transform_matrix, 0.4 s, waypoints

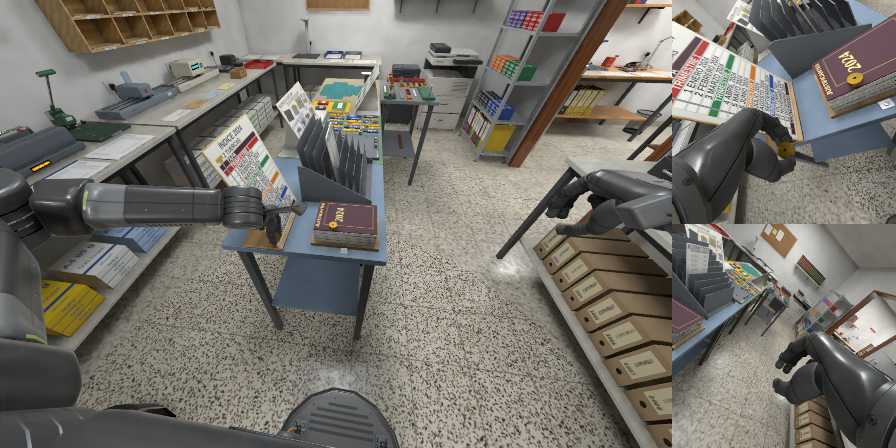R 388 -322 341, 34 -1 -94, 94 -2 34, 14, tips 15 32 124, 23 61 125, 6 62 126, -10 40 66, -22 39 59. L 461 239 131, -1 0 -100, -96 -27 1, 21, tips 15 -29 124, 24 -64 125, 6 -64 125, -10 -43 56, -22 -42 51. Base. Head 8 45. Camera 72 11 600, 70 10 -71, 14 -99 0
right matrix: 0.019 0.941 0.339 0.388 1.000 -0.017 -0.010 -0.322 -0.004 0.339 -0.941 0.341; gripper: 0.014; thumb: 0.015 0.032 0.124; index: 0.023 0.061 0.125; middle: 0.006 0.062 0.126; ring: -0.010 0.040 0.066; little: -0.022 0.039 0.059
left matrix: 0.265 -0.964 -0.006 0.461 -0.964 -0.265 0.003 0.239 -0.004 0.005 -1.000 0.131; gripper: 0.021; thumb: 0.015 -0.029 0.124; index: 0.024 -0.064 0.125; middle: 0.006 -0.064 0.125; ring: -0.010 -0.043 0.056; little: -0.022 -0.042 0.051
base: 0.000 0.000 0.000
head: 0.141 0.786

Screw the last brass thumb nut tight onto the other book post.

right matrix: 0.019 0.940 0.340 0.388 1.000 -0.017 -0.010 -0.323 -0.003 0.340 -0.940 0.341; gripper: 0.015; middle: 0.006 0.062 0.125; little: -0.021 0.039 0.059
left matrix: 0.266 -0.964 0.001 0.539 -0.964 -0.266 0.004 0.095 -0.003 -0.002 -1.000 0.146; gripper: 0.006; thumb: 0.015 -0.039 0.121; index: 0.023 -0.060 0.124; middle: 0.006 -0.058 0.122
